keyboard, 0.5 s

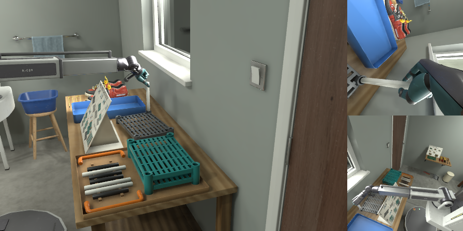R -174 522 1903, 58 78 23, -34 -2 94, 0, tips 14 34 122, 16 65 122, 7 33 77, -8 30 70, -17 31 62. Base. Camera 738, -1 36 93, 100 2 0

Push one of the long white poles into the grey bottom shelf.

> f9 s1
